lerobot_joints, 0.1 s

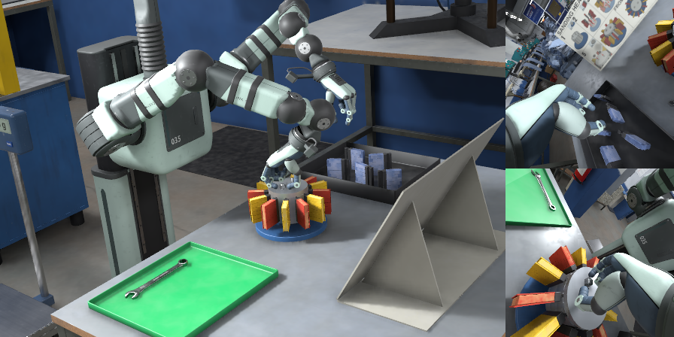R joints 127 -14 17 66 -31 -96 -145, 457 -34 102, 2 1 -100, -94 -33 -2, 12, tips 14 22 91, 14 57 91, 6 36 62, -8 34 55. L joints 151 56 57 128 71 -2 -23, 447 246 181, 0 1 -100, -100 4 0, 14, tips 13 -21 104, 13 -57 105, 5 -37 63, -8 -28 56. Torso joints 598. Base. Camera 1416 -1276 784, -60 71 -37, 79 61 -9
{"right_j1.pos": 126.6, "right_j2.pos": -14.3, "right_j3.pos": 17.0, "right_j4.pos": 66.0, "right_j5.pos": -30.6, "right_j6.pos": -96.2, "right_j7.pos": -144.8, "right_grip.pos": 15, "right_thumb_x.pos": 14.0, "right_thumb_y.pos": 22.1, "right_thumb_z.pos": 90.6, "right_index_x.pos": 14.3, "right_index_y.pos": 56.6, "right_index_z.pos": 91.5, "right_middle_x.pos": 5.6, "right_middle_y.pos": 36.5, "right_middle_z.pos": 62.4, "right_ring_x.pos": -8.2, "right_ring_y.pos": 33.6, "right_ring_z.pos": 55.5, "left_j1.pos": 150.5, "left_j2.pos": 55.9, "left_j3.pos": 57.2, "left_j4.pos": 127.9, "left_j5.pos": 71.1, "left_j6.pos": -2.5, "left_j7.pos": -23.2, "left_grip.pos": 17, "left_thumb_x.pos": 13.4, "left_thumb_y.pos": -20.8, "left_thumb_z.pos": 104.3, "left_index_x.pos": 13.0, "left_index_y.pos": -57.2, "left_index_z.pos": 105.4, "left_middle_x.pos": 5.4, "left_middle_y.pos": -36.7, "left_middle_z.pos": 62.7, "left_ring_x.pos": -8.1, "left_ring_y.pos": -28.0, "left_ring_z.pos": 56.2, "t1.pos": 597.5, "forward.pos": 0.0, "left.pos": 0.0, "turn_left.pos": 0.0}

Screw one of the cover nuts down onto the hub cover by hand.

{"right_j1.pos": 126.4, "right_j2.pos": -14.2, "right_j3.pos": 17.2, "right_j4.pos": 65.8, "right_j5.pos": -30.3, "right_j6.pos": -96.3, "right_j7.pos": -144.6, "right_grip.pos": 11, "right_thumb_x.pos": 14.5, "right_thumb_y.pos": 25.1, "right_thumb_z.pos": 90.6, "right_index_x.pos": 14.8, "right_index_y.pos": 54.1, "right_index_z.pos": 91.4, "right_middle_x.pos": 5.6, "right_middle_y.pos": 36.5, "right_middle_z.pos": 62.5, "right_ring_x.pos": -8.2, "right_ring_y.pos": 33.6, "right_ring_z.pos": 55.6, "left_j1.pos": 150.5, "left_j2.pos": 55.9, "left_j3.pos": 57.2, "left_j4.pos": 127.9, "left_j5.pos": 71.1, "left_j6.pos": -2.5, "left_j7.pos": -23.2, "left_grip.pos": 17, "left_thumb_x.pos": 13.6, "left_thumb_y.pos": -21.0, "left_thumb_z.pos": 104.2, "left_index_x.pos": 13.0, "left_index_y.pos": -56.8, "left_index_z.pos": 105.4, "left_middle_x.pos": 4.9, "left_middle_y.pos": -36.6, "left_middle_z.pos": 62.5, "left_ring_x.pos": -8.2, "left_ring_y.pos": -27.9, "left_ring_z.pos": 56.2, "t1.pos": 597.5, "forward.pos": 0.1, "left.pos": 0.0, "turn_left.pos": 0.0}
